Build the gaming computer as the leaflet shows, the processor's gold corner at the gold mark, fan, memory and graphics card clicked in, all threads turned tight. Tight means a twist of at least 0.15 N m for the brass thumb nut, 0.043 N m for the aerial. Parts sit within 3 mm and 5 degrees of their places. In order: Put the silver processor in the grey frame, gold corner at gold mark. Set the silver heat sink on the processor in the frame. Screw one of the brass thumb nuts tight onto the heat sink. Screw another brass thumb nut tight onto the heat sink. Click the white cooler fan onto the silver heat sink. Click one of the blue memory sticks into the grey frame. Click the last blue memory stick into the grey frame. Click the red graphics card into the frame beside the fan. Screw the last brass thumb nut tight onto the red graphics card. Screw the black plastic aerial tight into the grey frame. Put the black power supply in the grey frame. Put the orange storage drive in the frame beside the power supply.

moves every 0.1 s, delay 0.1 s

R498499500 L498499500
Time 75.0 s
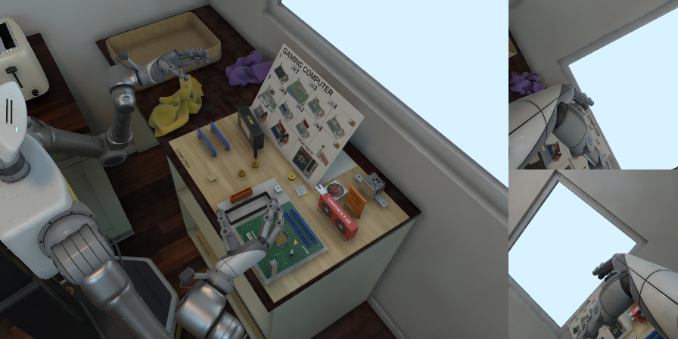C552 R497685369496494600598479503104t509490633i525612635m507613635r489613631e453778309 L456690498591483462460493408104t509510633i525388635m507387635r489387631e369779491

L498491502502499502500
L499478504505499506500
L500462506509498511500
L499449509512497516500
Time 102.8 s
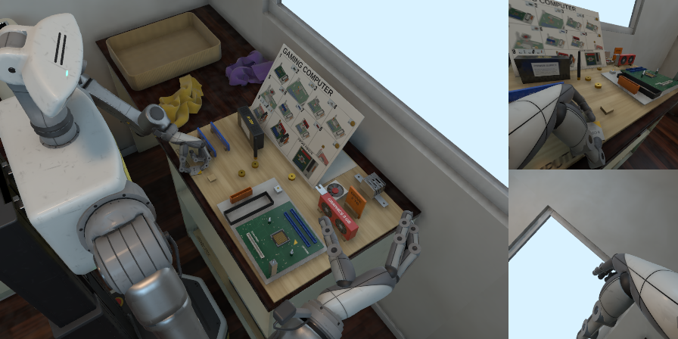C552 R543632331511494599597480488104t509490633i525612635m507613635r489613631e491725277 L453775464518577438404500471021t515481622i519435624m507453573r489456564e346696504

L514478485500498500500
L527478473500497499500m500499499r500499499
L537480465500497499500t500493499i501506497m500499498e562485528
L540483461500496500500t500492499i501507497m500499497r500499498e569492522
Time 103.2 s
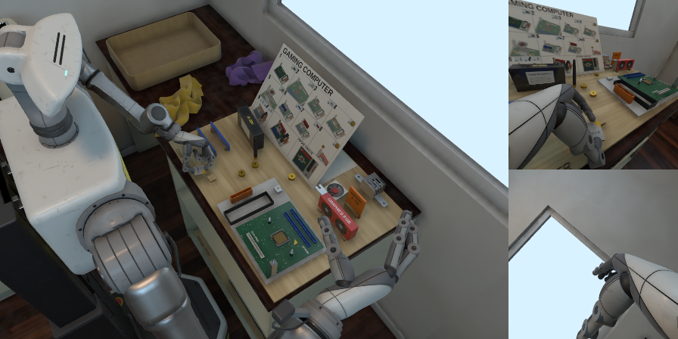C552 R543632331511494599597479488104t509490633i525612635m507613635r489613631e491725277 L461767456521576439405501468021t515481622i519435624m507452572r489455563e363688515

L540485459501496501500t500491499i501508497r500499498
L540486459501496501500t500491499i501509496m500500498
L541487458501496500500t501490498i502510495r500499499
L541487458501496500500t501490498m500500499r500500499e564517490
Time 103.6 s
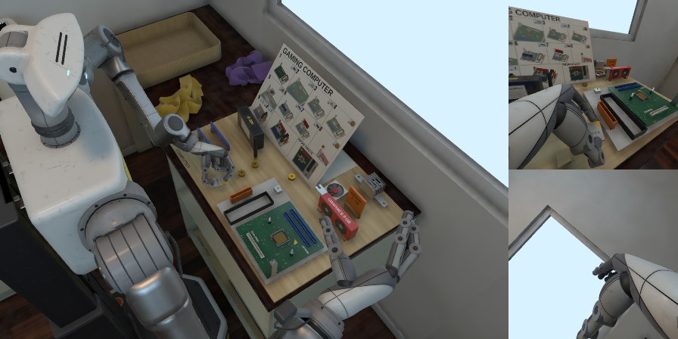C552 R544632331511494599597480488104t509490633i525612635m507613635r489613631e491725277 L479761439524577440407500462021t514481623i518435624m507452569r489454561e390692517

L542487458500496500500t501490498e565515486
L542487458500496500500t500490498e563514481
L542488458501496500500t500490498e561515475
L542489458501496500500t500489498e558514471
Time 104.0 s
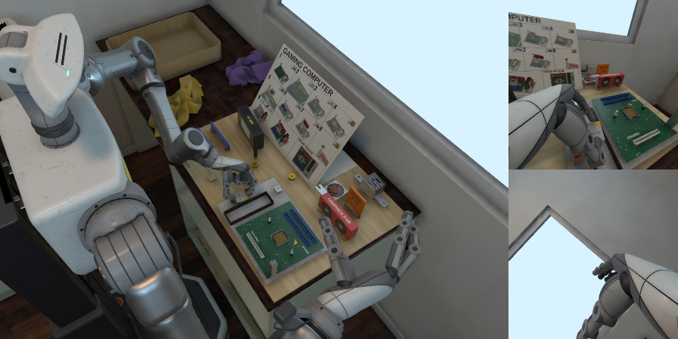C552 R544632331511494599597480488104t509490633i525612635m507613635r489613631e491725277 L498756421527577442410499457021t514481623i519435624m507452568r489454560e417698509

L542493458500496499500e554515466
L542498458500495499500e550516461
L536509464e539518461
L528522472500497499500e524521465
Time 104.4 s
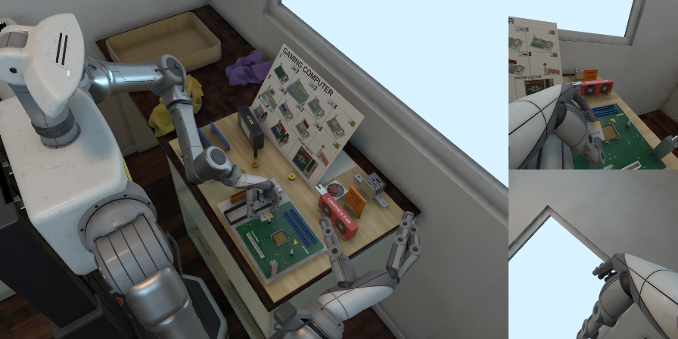C552 R544632330511494599597480488104t509490633i525612635m507613635r489613631e491725277 L516755404530577444412500452021t514481623i519435624m507452568r489454560e438704494

L517528484500497499500
L507524494
L501516500
L499507501t501491498i501508496
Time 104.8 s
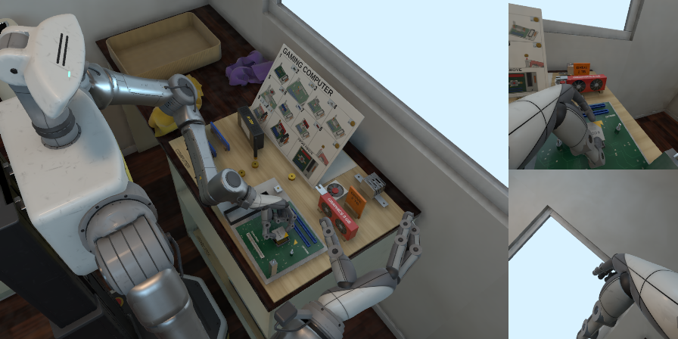C552 R544632330511494599597480488104t509490633i525612635m507613635r489613631e491725277 L523766397532577445413500450021t514481623i519435624m507452568r489454560e439712486

Lt500494499i500505498
Lm500500501r500500501
Lm500500502r500501502
hold
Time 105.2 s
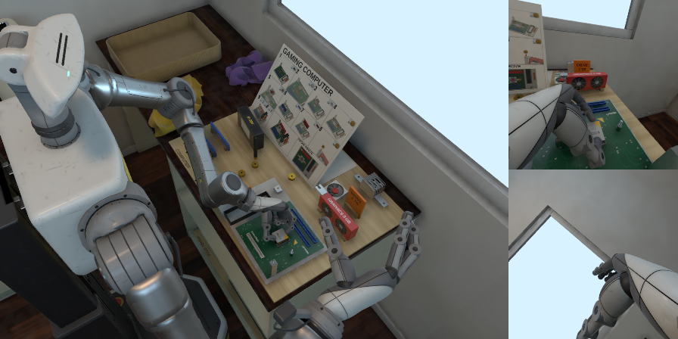C552 R544632330511494599597480488104t509490633i525612635m507613635r489613631e491725277 L523767397532577445414500450021t514481623i518435624m507452569r489454561e439712486

Li501505498m500500502
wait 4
L498499501
hold
hold
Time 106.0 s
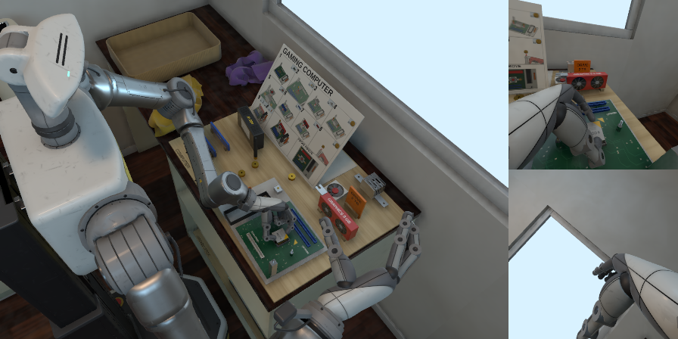C552 R544632330511494599597480488104t509490633i525612635m507613635r489613631e491725277 L523767398532577445414500450021t515481623i519435624m507452571r489455562e439712486

hold
L499499500500499500500
L499500500500498500500
L498501500499497501500
L498502501499496501500
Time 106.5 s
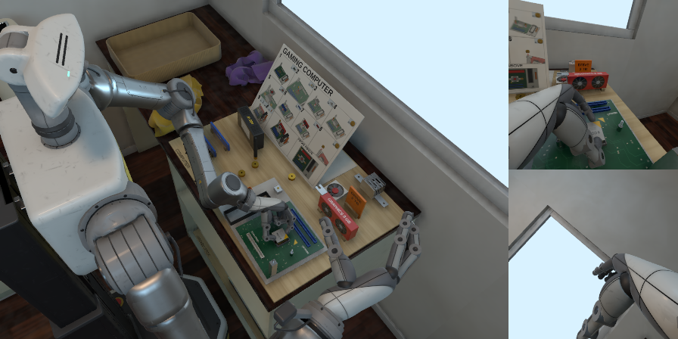C552 R544632330511494599597480488104t509490633i525612635m507613635r489613631e491725277 L523767398533577445415499447021t515481623i519435624m507452571r489455562e438713485

L498502501e501502497
L499503500e502501497
L499504500500499500500e501502497
L499504500e500502498
